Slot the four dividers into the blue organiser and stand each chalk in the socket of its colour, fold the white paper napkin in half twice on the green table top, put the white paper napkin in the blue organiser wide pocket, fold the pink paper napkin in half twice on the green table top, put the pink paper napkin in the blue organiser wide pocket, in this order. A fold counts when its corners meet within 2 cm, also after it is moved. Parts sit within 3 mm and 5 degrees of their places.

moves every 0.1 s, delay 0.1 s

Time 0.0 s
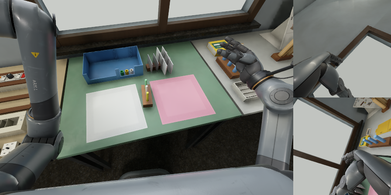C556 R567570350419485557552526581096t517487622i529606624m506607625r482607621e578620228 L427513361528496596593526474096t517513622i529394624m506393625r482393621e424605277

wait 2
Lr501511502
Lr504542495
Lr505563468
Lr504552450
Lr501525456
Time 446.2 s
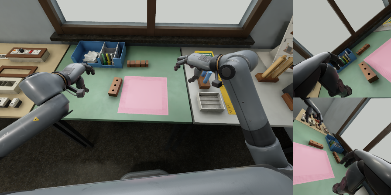C556 R544609357478595523432468566064t517507623i527587625m506587624r487541566e595612256 L439610345503595531491531405064t517493624i527413624m506413625r487460567e381584235

B500500470
R499500500 L499500499 B500500478
B500500486
R498499500
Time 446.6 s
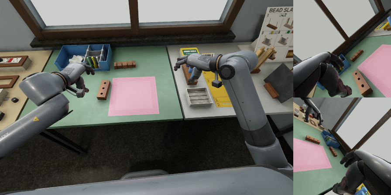C556 R544609357478595523432468566064t517507623i527587625m506587624r487541566e595612256 L439610345503595531491531405064t517493624i527413624m506413625r487460567e381584235

L499500500
R499500500
hold
hold
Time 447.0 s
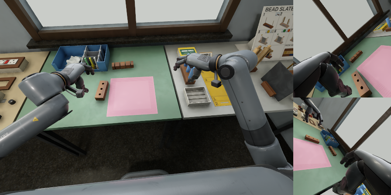C556 R544609358478595523432468566064t517507623i527587625m506587624r487541566e595612256 L439610345503595531491531405064t517493624i527413624m506413625r487460567e381584235

hold
R488505497
R475510494500499501500
R465514492
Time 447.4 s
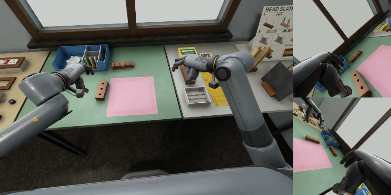C556 R540611357478595523432468566064t517507623i527587625m506587624r487541566e594612256 L439610345503595531491531405064t517493624i527413624m506413625r487460567e381584235

R459517490501498501500
R457518489
R457518489501498501500
R455518489e476511495
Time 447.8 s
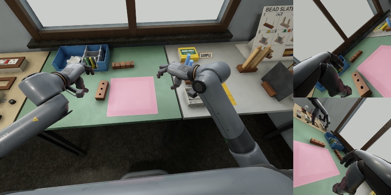C556 R523618352476594523431467564064t517507623i527587625m506587624r487541566e589616254 L439610345503595531491531405064t517493624i527413624m506413625r487460567e381584235

R455518489501498501500e475511495
R455518489e476509495
R457518490500498501500e477507496
R459518490500498502500e478506496
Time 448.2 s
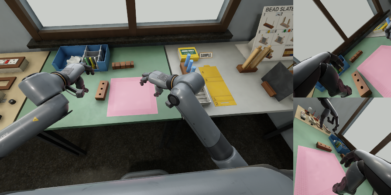C556 R504626348475594524429466562064t517507623i527587625m506587624r487541566e579620252 L439610345503595531491531405064t517493624i527413624m506413625r487460567e381584235

R464517491e480506495
R473518493501499501500
R481520495
R490519498
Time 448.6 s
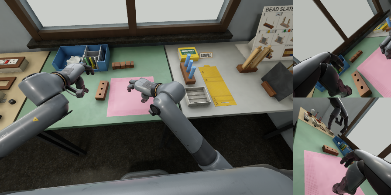C556 R490634344473593524428464560064t517507623i527587625m506587624r487541566e570623250 L439610345503595531491531405064t517493624i527413624m506413625r487460567e381584235

R497515499
R499511500
R500508500
R500506500
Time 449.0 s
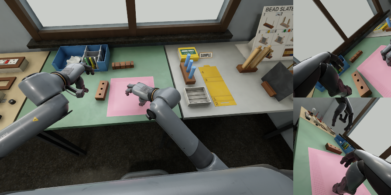C556 R488640344473593524428464560064t517507623i527587625m506587624r487541566e569623249 L439610345503595531491531405064t517493624i527413624m506413625r487460567e381584235

R501505500
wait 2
Rt500498500
hold
R501504499t500497500 L501501499501501499500
